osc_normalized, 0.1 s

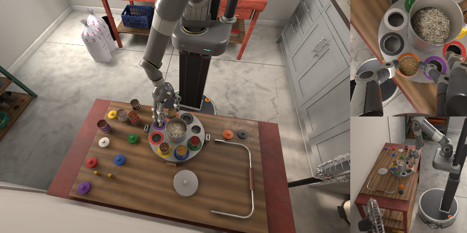R 445 -15 96, 27 40 -88, 84 -55 0, 42, tips 0 -34 175, 30 95 176, 0 32 177, -30 95 176. Base. Camera 872 148 834, -48 -16 -87, -29 96 -2

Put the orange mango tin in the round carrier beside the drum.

[0.001, 0.001, 0.006, 0.000, 0.000, 0.000, 0.64, 0.000, -0.081, 0.025, 0.000, 0.000, 0.000, 0.000, 0.125, 0.050, 0.000, 0.000, 0.000, 0.000, 0.000, 0.000]
